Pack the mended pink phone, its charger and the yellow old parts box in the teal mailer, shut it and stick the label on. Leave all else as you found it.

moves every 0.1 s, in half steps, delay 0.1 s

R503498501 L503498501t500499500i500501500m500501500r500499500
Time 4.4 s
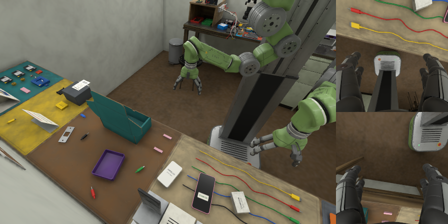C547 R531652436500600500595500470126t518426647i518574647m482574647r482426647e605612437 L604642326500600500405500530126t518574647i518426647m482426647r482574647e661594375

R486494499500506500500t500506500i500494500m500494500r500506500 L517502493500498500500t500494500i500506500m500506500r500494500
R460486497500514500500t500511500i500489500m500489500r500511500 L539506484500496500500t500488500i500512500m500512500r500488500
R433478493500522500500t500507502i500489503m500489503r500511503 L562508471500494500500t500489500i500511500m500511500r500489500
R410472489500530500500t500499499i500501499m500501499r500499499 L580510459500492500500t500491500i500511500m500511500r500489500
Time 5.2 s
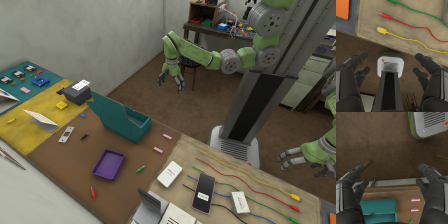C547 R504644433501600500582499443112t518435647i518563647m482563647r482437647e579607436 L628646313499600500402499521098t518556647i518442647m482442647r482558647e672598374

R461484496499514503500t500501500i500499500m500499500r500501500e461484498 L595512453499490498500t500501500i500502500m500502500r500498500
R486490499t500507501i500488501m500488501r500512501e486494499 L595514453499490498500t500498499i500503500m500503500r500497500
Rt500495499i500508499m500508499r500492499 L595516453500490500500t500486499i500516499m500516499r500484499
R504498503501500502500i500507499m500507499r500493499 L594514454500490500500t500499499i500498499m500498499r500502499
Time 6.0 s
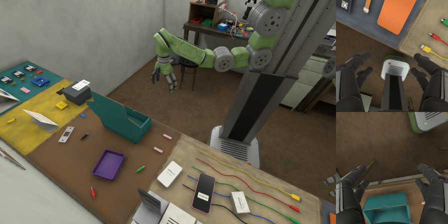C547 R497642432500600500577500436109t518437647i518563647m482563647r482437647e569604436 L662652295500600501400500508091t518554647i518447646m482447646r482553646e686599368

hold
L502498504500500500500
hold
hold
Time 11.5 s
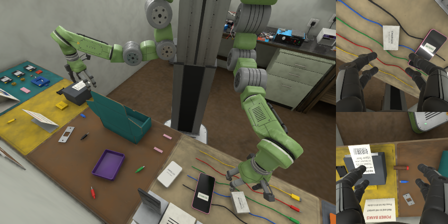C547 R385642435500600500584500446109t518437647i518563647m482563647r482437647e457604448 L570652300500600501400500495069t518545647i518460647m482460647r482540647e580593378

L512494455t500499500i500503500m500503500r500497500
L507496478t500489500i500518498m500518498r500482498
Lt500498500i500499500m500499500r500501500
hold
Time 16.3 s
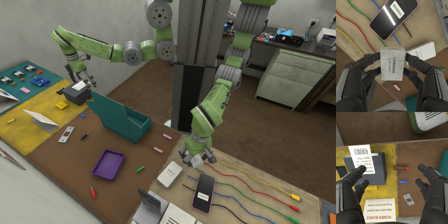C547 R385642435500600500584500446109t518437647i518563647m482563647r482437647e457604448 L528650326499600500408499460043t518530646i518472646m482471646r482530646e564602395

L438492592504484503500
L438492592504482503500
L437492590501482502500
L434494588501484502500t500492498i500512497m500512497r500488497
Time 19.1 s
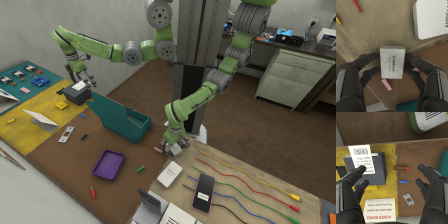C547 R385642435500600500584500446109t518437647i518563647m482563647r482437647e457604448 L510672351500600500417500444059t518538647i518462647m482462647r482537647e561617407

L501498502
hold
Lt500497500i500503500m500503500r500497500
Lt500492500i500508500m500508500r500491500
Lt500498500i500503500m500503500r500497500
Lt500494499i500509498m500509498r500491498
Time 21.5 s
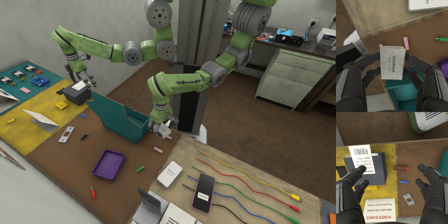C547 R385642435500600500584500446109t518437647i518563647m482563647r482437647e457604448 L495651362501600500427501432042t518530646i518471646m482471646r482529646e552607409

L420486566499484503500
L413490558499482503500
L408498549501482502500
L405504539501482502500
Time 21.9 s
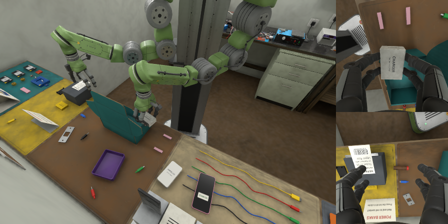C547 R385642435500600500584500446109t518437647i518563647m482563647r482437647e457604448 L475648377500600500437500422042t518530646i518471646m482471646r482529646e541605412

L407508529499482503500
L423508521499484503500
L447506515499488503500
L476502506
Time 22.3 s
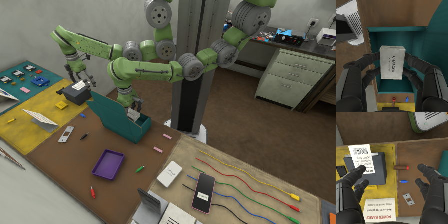C547 R384642435500600500584500446109t518437647i518563647m482563647r482437647e457604448 L455650384501600500447500415042t518530646i518471646m482471646r482529646e526600412

L496500502
hold
hold
hold
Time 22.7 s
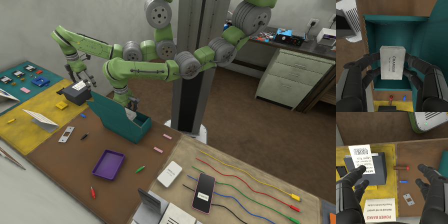C547 R385642435500600500584500446109t518437647i518563647m482563647r482437647e457604448 L452650385500600500450500414042t518530646i518471646m482471646r482529646e524598412

hold
Rt500505500i500496500m500496500r500504500 L500518500
L502540499
Rt500504500i500496500m500496500r500504500 L504558498
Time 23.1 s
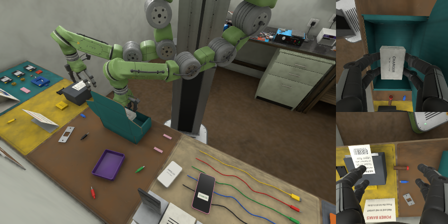C547 R385642435500600500584500446107t518439647i518562647m482562647r482438647e457604448 L452652384500600500450500414042t518530646i518471646m482471646r482529646e524599412

Rt500503501i500495501m500495501r500505501 L504562498
Rt500512501i500482502m500482502r500518502 L502558499
Rt500500499i500499500m500499500r500501500 L502548499
Rt500506500i500488500m500488500r500512500 L503534501
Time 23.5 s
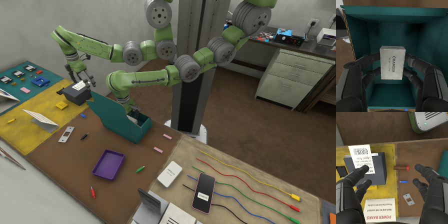C547 R385642435500600500584500446091t518446648i518553648m482553648r482447648e457604448 L452665384500600500450500414042t518530646i518471646m482471646r482529646e524602412

Rt500494499i500508498m500508498r500492498 L503522501
L503512501
Ri500509499m500509499r500491499 L504510503
L504506503
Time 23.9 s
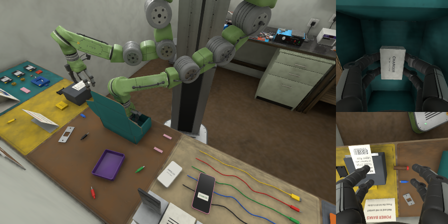C547 R385642435500600500584500446093t518445647i518553647m482553647r482447647e457604448 L451671383500600500450500414042t518530646i518471646m482471646r482529646e524604411

hold
hold
hold
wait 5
R480506497t500507500i500495500m500495500r500505500e478496496 L504498503t500495499i500508499m500508499r500491498
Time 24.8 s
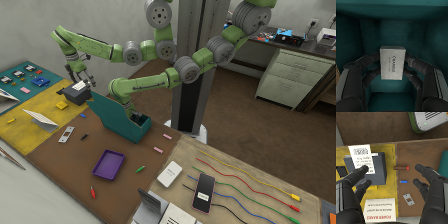C547 R385642435500600500584500446098t518443647i518557647m482557647r482443647e457604448 L452672383500600500450500414042t518530646i518471646m482471646r482529646e524604411

R454516491e456492490 Lt500501500i500501500m500501500r500499500
R427518482i500495500m500495500r500505500e428494484 Li500499500m500499500r500501500e497496499
R407516475t500500501i500496500m500496500r500504500 Lt500501500i500499500m500499500r500501500
R400508470501498502500t500509500i500484500m500484500r500516500 L503496501t500502500i500498500m500498500r500502500
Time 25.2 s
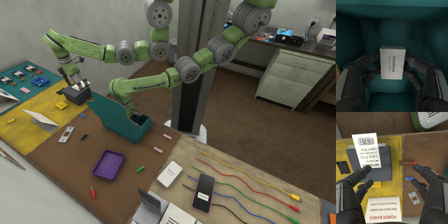C547 R373645432501600500584499446086t518450647i518552647m482552647r482448647e449603446 L452672384500600500450500414046t518531646i518469646m482469646r482531647e524604412

R402502469t500501500i500499500m500499500r500501500 L503492501t500503500i500498500m500498500r500502500
R406508469t500506500i500491500m500491500r500509500 L504480503t500503500i500497500m500497500r500503500
R412518472t500496500i500506500m500506500r500494500 L505464502r500503500
R432524480497502504500 L506442503i500498500m500498500
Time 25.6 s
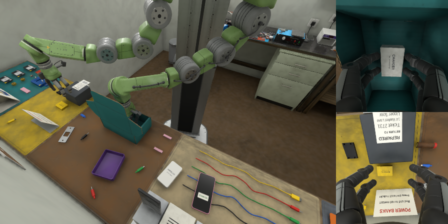C547 R352648425502600501584499446073t518454647i518543647m482543647r482457647e429597441 L451669384499600500450500414051t518534646i518467646m482467646r482533647e524604412

R454522486 L506422503i500498500
R478514496497500504500 L517412502501494497500m500499500
R496504500 L535416497501486497500
L568446486502474499500
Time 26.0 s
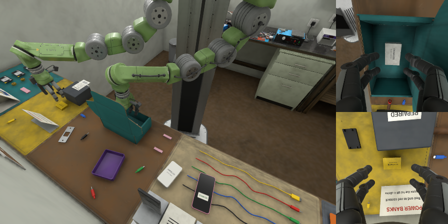C547 R343652422501600500584499446083t518450647i518549647m482549647r482451647e419591438 L453653384500600500452500412053t518535646i518465646m482465646r482535647e525601412

L597478478500462500500
L610498473502454499500
Rm500501500 L609502466501452497500
Ri500501500e497500499 L604502458501452497500e565512495
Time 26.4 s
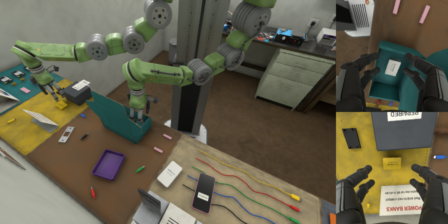C547 R343652422500600500584500446083t518450647i518549647m482549647r482451647e419591439 L473648379498600500478500402054t518535646i518465646m482465646r482535647e538607412

R501498502 L598500450501450497500
L592500439501452497500
L587502429501454497500
L579502419501454497500
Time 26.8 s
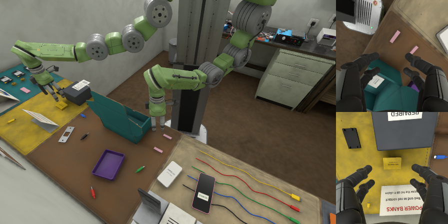C547 R343652422501600500584500446084t518450647i518550647m482550647r482451647e419591439 L492648367499600500513500401054t518535646i518465646m482465646r482535647e551610411

L572502414501456497500
L568500411499456498500
L567502414499456498500
L566502412499458498500
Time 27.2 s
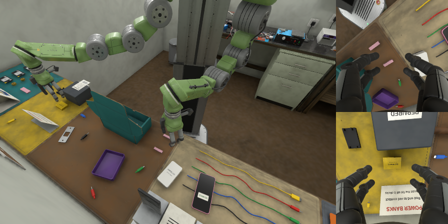C547 R343652422500600500584500446084t518450647i518550647m482550647r482451647e419591439 L507649349500600501544501410054t518535646i518465646m482465646r482535647e557611404

L566502412499458498500
L565502410497458499500
L564506411497460499500
L564506411498460501500
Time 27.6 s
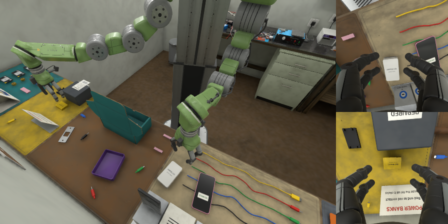C547 R343652422500600500584500446084t518450647i518550647m482550647r482451647e419591439 L521650330500600501570500428054t518535646i518465646m482465646r482535647e560610393

L562506412498460501500
L562508412497462499500
L558508417497464499500
L547504432498470501500
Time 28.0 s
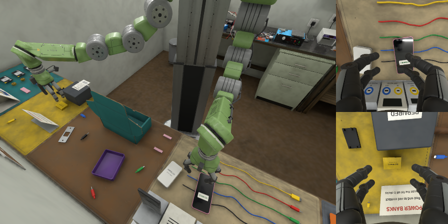C547 R343652422500600500584500446084t518450647i518550647m482550647r482451647e419591439 L534652311501600501587500451054t518535646i518465646m482465646r482535647e563607381

L534502453498478501500
L519500476497488499500
hold
hold
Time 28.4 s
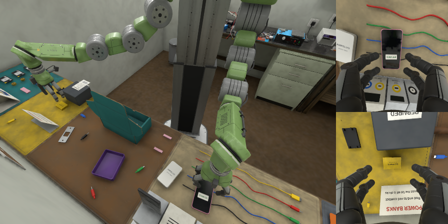C547 R343652422500600500584500446084t518450647i518550647m482550647r482451647e419591439 L540653301500600501593500464054t518535646i518465646m482465646r482535647e565603373

hold
hold
hold
L503502501
R505496502
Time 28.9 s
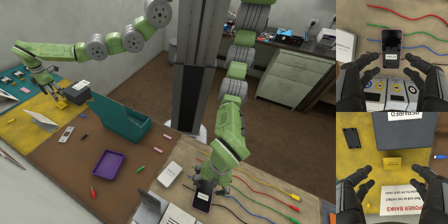C547 R343652422500600500584500446084t518450647i518550647m482550647r482451647e419591439 L539653302501600500593499463054t518535646i518465646m482465646r482535647e565603373

hold
hold
hold
L501516502t500503500i500497500m500497500r500503500
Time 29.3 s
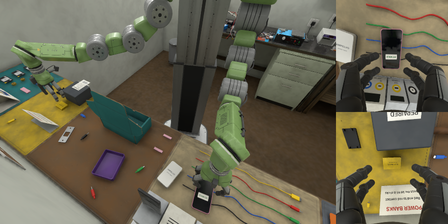C547 R343652422500600500584500446084t518450647i518550647m482550647r482451647e419592439 L539653301501600500593499463054t518535646i518465646m482465646r482535647e565603373

L501538502t500509500i500491500m500491500r500509500
L499556503t500513500i500487500m500486500r500514500
L501562502i500489500r500511500
L501558502
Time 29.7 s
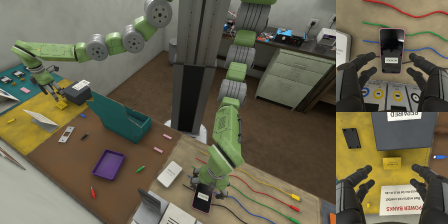C547 R343652422500600500584500446084t518450647i518550647m482550647r482451647e419592439 L539662301501600500593499463074t518546647i518455646m482455646r482545647e565605374

L502548504t500502500
L502534504
L504522503
L503514501
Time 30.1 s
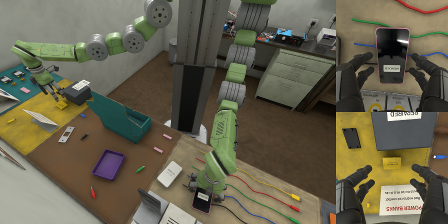C547 R343652422500600500584500446084t518450647i518550647m482550647r482451647e419592439 L539672301501600500593499463081t518549647i518451646m482451646r482549647e565608374

L503512501
L502508504
hold
hold
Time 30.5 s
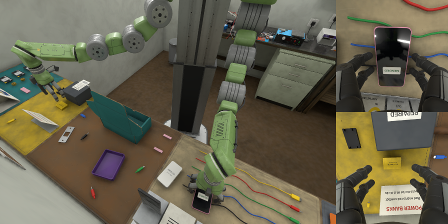C547 R343652422500600500584500446084t518450647i518550647m482550647r482451647e419592439 L539674301501600500593500463081t518549647i518451646m482451646r482549647e565608374

Lt500494500i500506500m500506500r500495500
Lt500488500i500512500m500512500r500489500
Lt500489500i500512500m500512500r500488500
Lt500499500i500504500m500504500r500496500
Lt500496499i500509499m500509499r500493499
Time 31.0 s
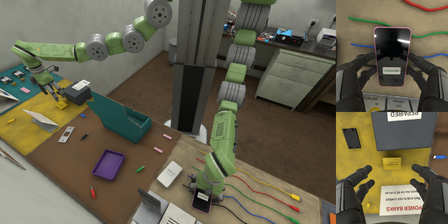C547 R343652422500600500584500446084t518450647i518550647m482550647r482451647e419592439 L539674301500600500593500463067t518541647i518458646m482458646r482542647e565608374

Lt500490498i500517498m500517498r500485498
Lt500487498i500520497m500520497r500481497
hold
L504492503
L504478503
L503454501
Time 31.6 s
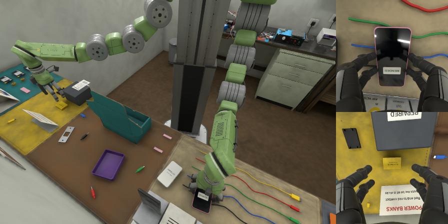C547 R343652422500600500584500446084t518450647i518550647m482550647r482451647e419592439 L539673302501600500593499463064t518541646i518460646m482460646r482541646e565608374

L503428501
L494414514500508500500
L481416537500526500500
L465436562500544500500
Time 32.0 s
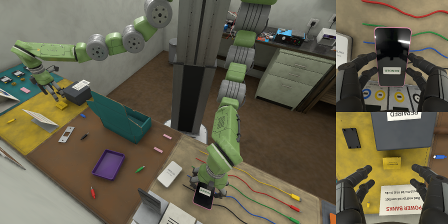C547 R343652422500600500584500446084t518450647i518550647m482550647r482451647e419592439 L538659303500600500591499459064t518541646i518460646m482460646r482541646e565607375

L453462582502558499500
L448480594502564499500
L445486596502562499500
L445488596502554499500
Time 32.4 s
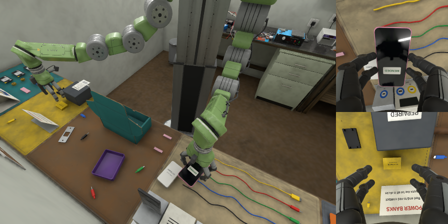C547 R343652422500600500584500446084t518450647i518550647m482550647r482451647e419592439 L528651320500600499567499426064t518541646i518460646m482460646r482541646e563610385

L443488596502542499500
L443488596503534501500
L442488595503530501500
L442488595503530501500
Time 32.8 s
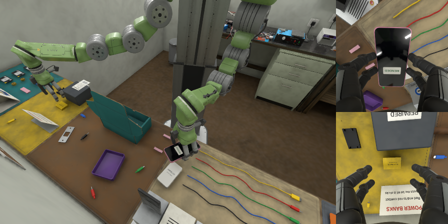C547 R343652422500600500584500446084t518450647i518550647m482550647r482451647e419592439 L516649340500600499543499410064t518541646i518460646m482460646r482541646e560611397

L442488595503530501500
L440488591503530501500
L435490587501530502500
L428492582501530502500
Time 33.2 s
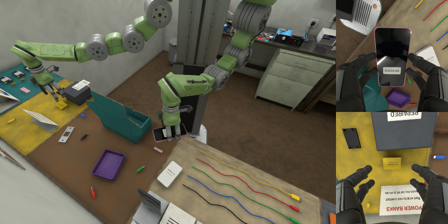C547 R343652422500600500584500446084t518450647i518550647m482550647r482451647e419592439 L502647359500600500522500403064t518541646i518460646m482460646r482541646e557611407

L422496576503532501500
L417498569500536500500
L412500561500540500500
L408502554501542502500
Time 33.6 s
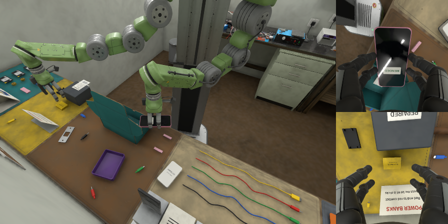C547 R343652422500600500584500446084t518450647i518550647m482550647r482451647e419592439 L485647374501600500497500400064t518541646i518460646m482460646r482541646e549610411

L404504545501544502500
L400506538499544503500
L399506531499542503500
L413506524499536503500
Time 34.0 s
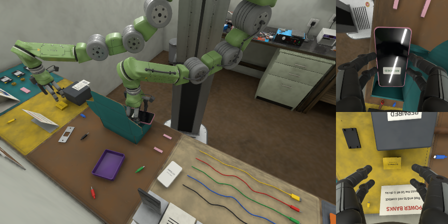C547 R343652422500600500584500446084t518450647i518550647m482550647r482451647e419592439 L464649383501600500466501406064t518541646i518460646m482460646r482541646e534605412

L434504517500528504500
L460502510500518504500
L484498504
hold
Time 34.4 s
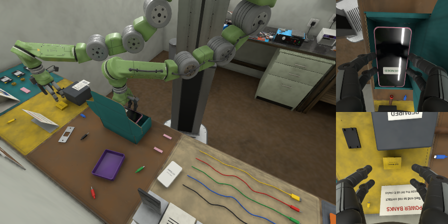C547 R343652422500600500584500446084t518450647i518550647m482550647r482451647e419592439 L451650386501600500449501414064t518541646i518460646m482460646r482541646e523598412

hold
hold
hold
hold
L503496501
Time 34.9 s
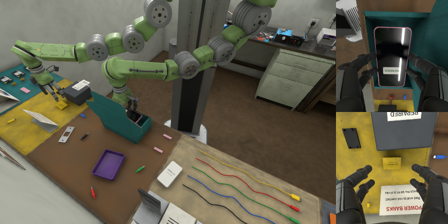C547 R343652422500600500584500446084t518450647i518550647m482550647r482451647e419592439 L451650386500600500450500414064t518541646i518460646m482460646r482541646e523598412

L504496500
hold
hold
hold
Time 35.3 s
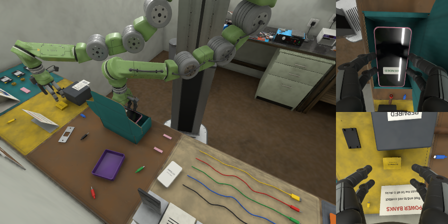C547 R343652422500600500584500446084t518450647i518550647m482550647r482451647e419592439 L451650385500600500450500414064t518541646i518460646m482460646r482541646e523598412

L503520501
L502544499
L502558499
L502556499
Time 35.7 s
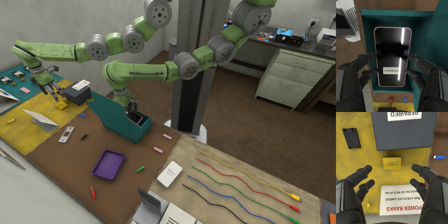C547 R343652422500600500584500446084t518450647i518550647m482550647r482451647e419592439 L451655385500600500450500414064t518541646i518460646m482460646r482541646e523600412

L502542499
L503524501
L504516503
L505516502
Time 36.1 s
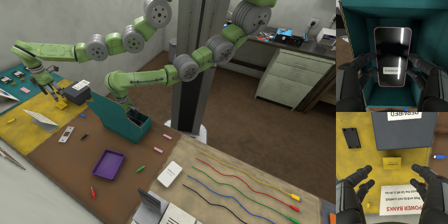C547 R343652422500600500584500446084t518450647i518550647m482550647r482451647e419592439 L450664384500600500450500414064t518541646i518460646m482460646r482541646e523602412

L504508503
hold
L504498503
hold
